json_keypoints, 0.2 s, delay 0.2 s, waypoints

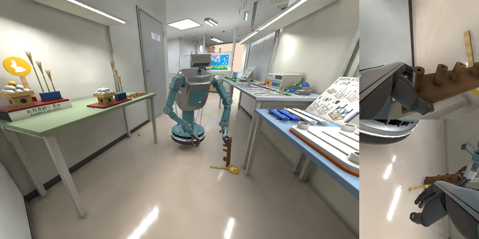R 400 -154 255, 42 -36 -83, 21 93 -29, 24, tips 15 27 124, 21 66 125, 4 66 126. L 577 168 295, 70 26 -66, -37 93 -3, 71, tips 16 -4 125, 21 -93 125, 4 -87 126. Base. Camera 1398 -845 1036, -83 43 -37, 46 89 -1
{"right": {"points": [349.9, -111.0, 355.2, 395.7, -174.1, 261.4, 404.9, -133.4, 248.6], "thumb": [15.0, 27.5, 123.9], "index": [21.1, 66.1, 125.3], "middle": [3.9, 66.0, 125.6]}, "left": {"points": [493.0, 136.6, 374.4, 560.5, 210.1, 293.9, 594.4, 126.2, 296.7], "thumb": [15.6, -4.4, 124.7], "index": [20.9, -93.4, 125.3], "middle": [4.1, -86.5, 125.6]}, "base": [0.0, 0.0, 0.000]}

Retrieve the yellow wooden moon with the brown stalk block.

{"right": {"points": [349.9, -111.0, 356.3, 395.8, -173.8, 262.4, 404.8, -133.6, 249.8], "thumb": [14.9, 27.3, 123.9]}, "left": {"points": [485.1, 137.2, 376.6, 555.9, 203.5, 296.7, 583.5, 133.9, 298.4], "thumb": [16.5, -26.5, 123.6], "index": [18.8, -72.4, 125.4], "middle": [4.1, -85.1, 125.5]}, "base": [-0.1, -0.1, 0.000]}
